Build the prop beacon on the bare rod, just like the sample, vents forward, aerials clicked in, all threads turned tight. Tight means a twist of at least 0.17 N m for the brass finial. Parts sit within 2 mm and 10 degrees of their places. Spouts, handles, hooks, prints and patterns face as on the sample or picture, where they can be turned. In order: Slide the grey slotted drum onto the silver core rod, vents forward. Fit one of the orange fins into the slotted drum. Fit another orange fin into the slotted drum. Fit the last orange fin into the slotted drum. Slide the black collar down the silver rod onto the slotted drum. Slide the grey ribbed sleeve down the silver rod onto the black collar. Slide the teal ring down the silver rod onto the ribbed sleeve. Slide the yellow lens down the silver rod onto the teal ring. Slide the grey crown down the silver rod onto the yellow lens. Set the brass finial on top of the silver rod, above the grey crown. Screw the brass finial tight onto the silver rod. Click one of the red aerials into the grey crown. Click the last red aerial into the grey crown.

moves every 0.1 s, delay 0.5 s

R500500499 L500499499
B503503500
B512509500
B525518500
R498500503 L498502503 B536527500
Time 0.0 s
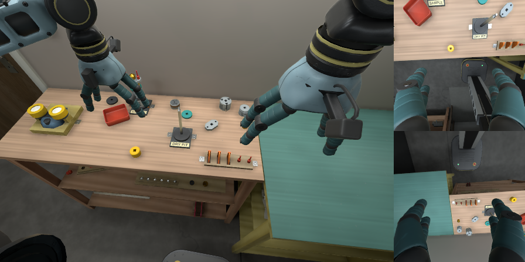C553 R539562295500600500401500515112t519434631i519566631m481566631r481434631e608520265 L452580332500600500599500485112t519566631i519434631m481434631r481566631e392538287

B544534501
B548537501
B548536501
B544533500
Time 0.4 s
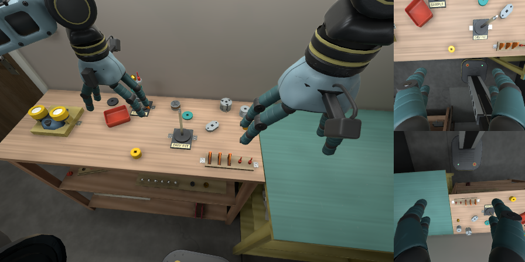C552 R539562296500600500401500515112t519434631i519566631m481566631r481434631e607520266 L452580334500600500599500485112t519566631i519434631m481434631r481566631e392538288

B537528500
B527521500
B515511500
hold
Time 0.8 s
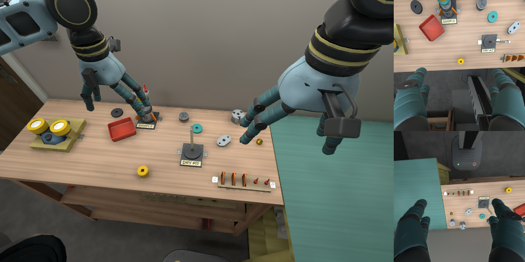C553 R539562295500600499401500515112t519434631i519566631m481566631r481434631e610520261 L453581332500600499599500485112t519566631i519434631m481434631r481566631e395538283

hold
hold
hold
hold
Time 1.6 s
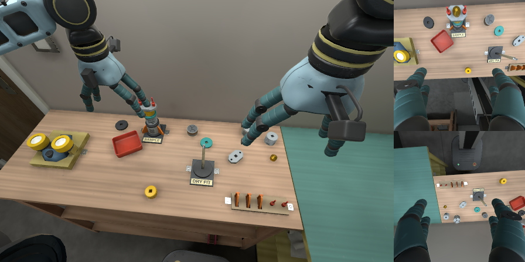C553 R539561295500600500401500515112t519434631i519566631m481566631r481434631e607520266 L452580333500600500599500485112t519566631i519434631m481434631r481566631e391538288

hold
hold
hold
R502507507502500500500t500506500i500494500m500494500r500506500 L496506494
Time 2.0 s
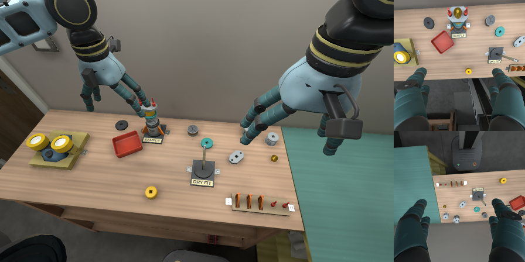C553 R539561295500600500401500515112t519434631i519566631m481566631r481434631e608520265 L452580332500600500599500485112t519566631i519434631m481434631r481566631e392538287

R504515514504501499500t500512500i500488500m500488500r500512500 L491513488
R508528527506501499500t500511500i500489500m500489500r500511500 L484525479
R510538537508501499500t500511500i500489500m500489500r500511500 L478534474
R512546546510502499500t500511500i500489500m500489500r500511500 L474541469
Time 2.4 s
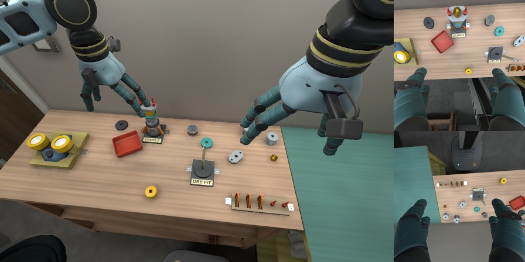C553 R539562295500600500401500515112t519434631i519566631m481566631r481434631e608520265 L452580332500600500599500485112t519566631i519434631m481434631r481566631e392538287

R513550550512502498500t500511500i500489500m500489500r500511500e500519511 L472543467
R514552552512502497500t500501500i500500499m500500499r500500499e498518512 L474539469
R514553552513502497500t500508500i500486500m500486500r500514500e496518513 L478533473
R514553552513502498500t500503500i500496500m500496500r500504500e495521514 L484525480
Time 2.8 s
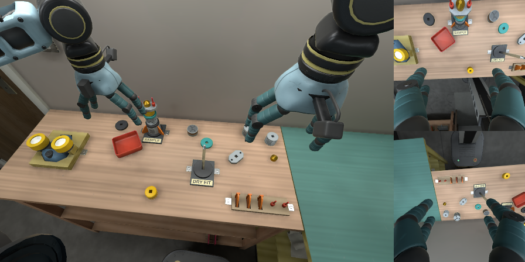C553 R541571305501600506401500516087t519449631i519552632m481552632r481448632e608523267 L447589326500600500599500485112t519566631i519434631m481434631r481566631e387542281

R514553552513502498500i500496500m500496500r500504500e493521515 L490517486
R515553553513502498500t500511499i500484498m500484498r500516498 L495509492
R515553553513502497500t500500499i500500499m500500499r500500499
R514553553513501497500i500503500m500503500r500497500
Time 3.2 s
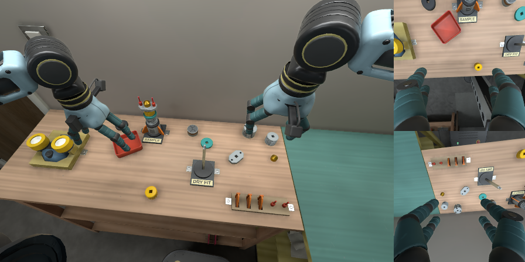C553 R545586321504599517402501519073t519456632i519545631m481545631r481455631e608530271 L439601317500600500599500485112t519566631i519434631m481434631r481566631e380549268

R514553552513501497500
R513552552513501498500t500498500i500504500m500504500r500496500
R513552550512502498500e478530518
R511549542510502498500e477528516 Le502499502
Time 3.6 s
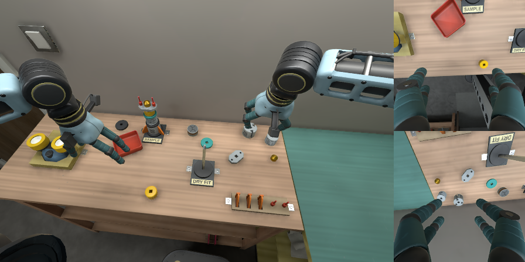C553 R550604340507595530402500521052t519465631i519533631m481533631r481467631e605537277 L436606314500600500599500485112t519566631i519434631m481434631r481566631e378550264

R509545532508501498500e478525513
R505535519506500499500e485522508 Le500500501
R503526509e490517505
R501515502
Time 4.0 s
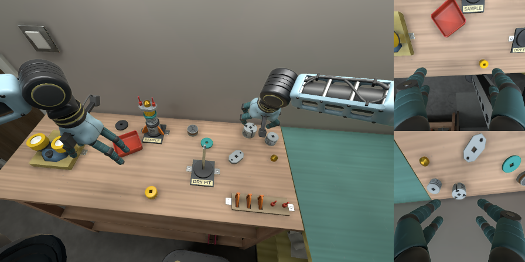C553 R555624360511590543403500524065t519459631i519540631m481540631r481460631e599547283 L436606314500600500599500485112t519566631i519434631m481434631r481566631e378550263

R501507500
hold
hold
hold
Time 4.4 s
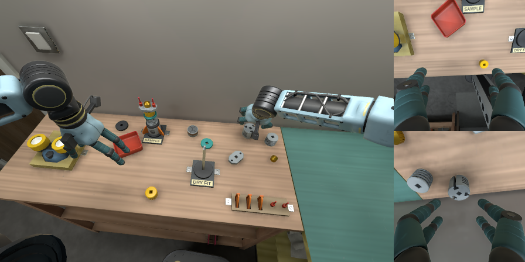C553 R557636367512587548403500524065t519459631i519541631m481541631r481459631e593555286 L436606314500600500599500485112t519566631i519434631m481434631r481566631e378550263

hold
hold
hold
hold
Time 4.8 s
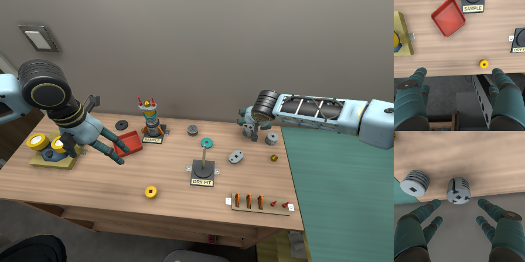C553 R557637367512587548403500524065t519459631i519541631m481541631r481459631e593556286 L436606314500600500599500485112t519566631i519434631m481434631r481566631e378550263

R501499498 L501499498
R501499497
hold
R501499498 L501499498
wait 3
R501509499
R502519499
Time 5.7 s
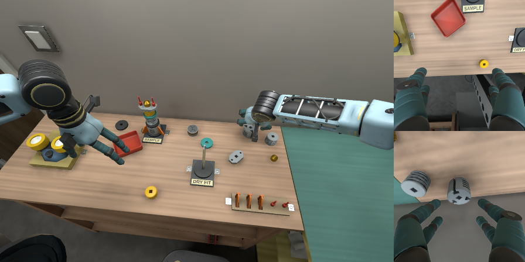C553 R557637367512587548403500524065t519459631i519541631m481541631r481459631e593556286 L436606313500600500599500485112t519566631i519434631m481434631r481566631e378550263

R502528499
R501530499
R501526499
R500520499
R501512499
hold
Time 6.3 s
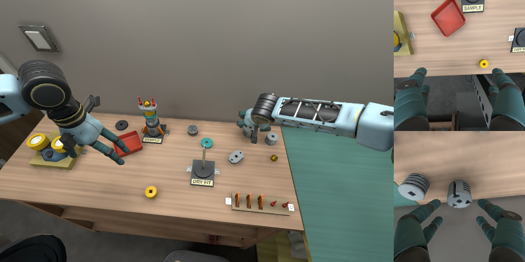C553 R557644367512587548403500524065t519459631i519541631m481541631r481459631e592559287 L436606313500600500599500485112t519566631i519434631m481434631r481566631e378550263

hold
hold
hold
hold
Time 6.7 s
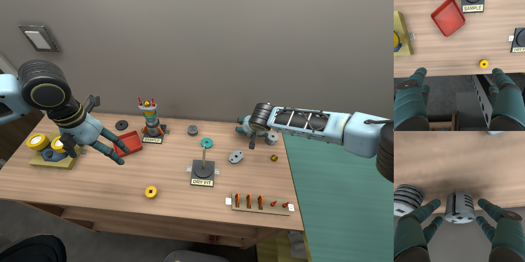C553 R557650367512587548403500524065t519459631i519541631m481541631r481459631e590564287 L436606313500600500599500485112t519566631i519434631m481434631r481566631e378550263

hold
Rt500512500i500488500m500488500r500512500
hold
Rt500512500i500488500m500488500r500512500
Rt500511500i500488500m500488500r500512500
Rt500503500i500494499m500494499r500505499
Rt500508497i500486496m500486496r500513496
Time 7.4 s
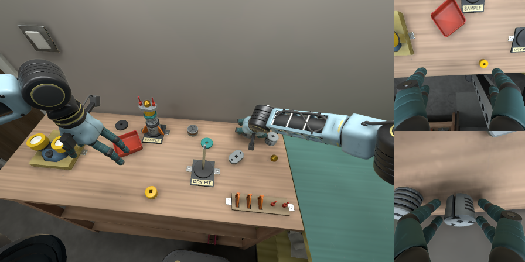C553 R557651367512587548403500524060t519462631i519539631m481539631r481462631e590564287 L436606313500600500599500485112t519566631i519434631m481434631r481566631e378550263

Rt500513495i500477492m500477492r500521492
Rt500514496r500522493
R500495498
R498485497
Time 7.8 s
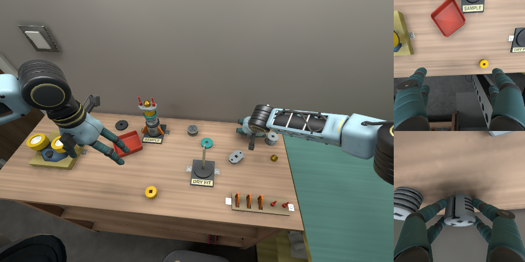C553 R557651367512587548403500524041t519472631i519530632m481530632r481471632e590564287 L436606313500600500599500485112t519566631i519434631m481434631r481566631e378550263

R492474491500496500500e509483499
R482465482500491500500e513474497
R472461472499485500500
R464459465499482500500
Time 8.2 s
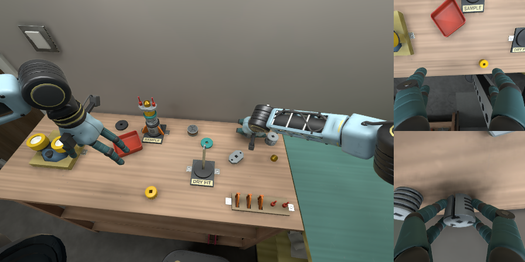C553 R557650367512587548403500524039t519473630i519528631m481528631r481472631e590564287 L436606313500600500599500485112t519566631i519434631m481434631r481566631e378550263

R459460461498479500500
R457460460498478500500
R456460460498478500500
R457460460498478500500
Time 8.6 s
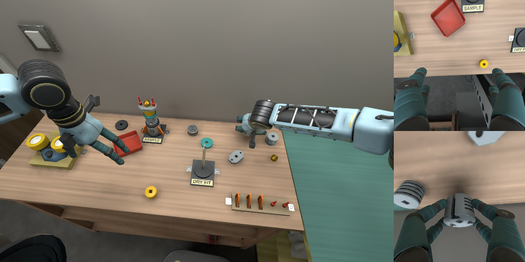C553 R552641363508587549401500516039t519473630i519528631m481528631r481472631e594557286 L436606313500600500599500485112t519566631i519434631m481434631r481566631e378550263

R457460459498478500500e499475498
R457460459498478500500
R457460460498478500500
R457461461498478500500
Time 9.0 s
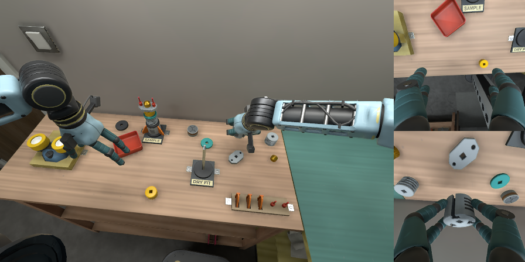C553 R536626348495588548401500488039t519473630i519528631m481528631r481472631e598549284 L436606314500600500599500485112t519566631i519434631m481434631r481566631e378550263

R459466463498479500500
R464476467498481500500
R474489475499486500500
R485501484
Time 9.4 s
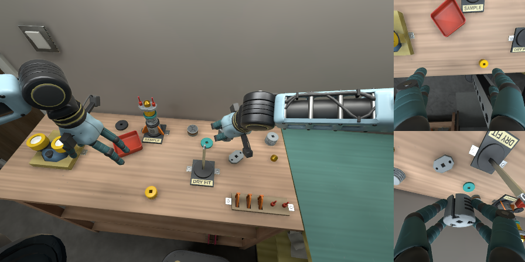C553 R523614337485588544406500467039t519473630i519528631m481528631r481472631e597540283 L436606314500600500599500485112t519566631i519434631m481434631r481566631e378550263

R494507492500496500500
R498507497
hold
hold
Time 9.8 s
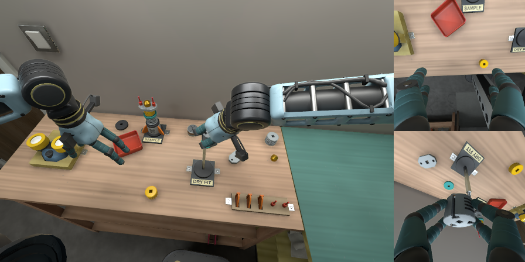C553 R509605325476589538416500446039t519473630i519528631m481528631r481472631e594536284 L436606314500600500599500485112t519566631i519434631m481434631r481566631e379550264

hold
hold
hold
hold
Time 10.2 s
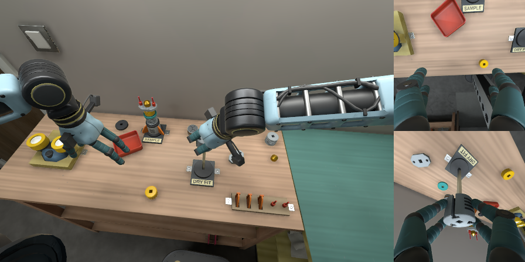C553 R508607324475589538417500444039t519473630i519528631m481528631r481472631e593537285 L436606314500600500599500485112t519566631i519434631m481434631r481566631e378550264

R502500499
R501502498501500501500
R501504498
R501505498501499501500
R501506499
R501506499
R501507499
R501506499
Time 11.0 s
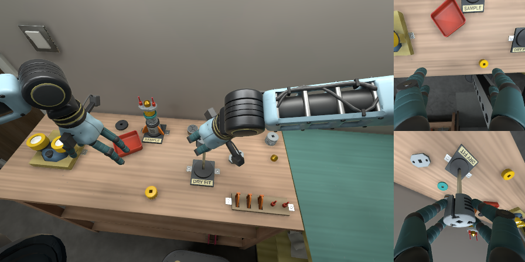C553 R508607324474589538417500444039t519473630i519528631m481528631r481472631e593537285 L436606314500600500599500485112t519566631i519434631m481434631r481566631e378550264

R501506499
R501506498
R501507498
R501506498
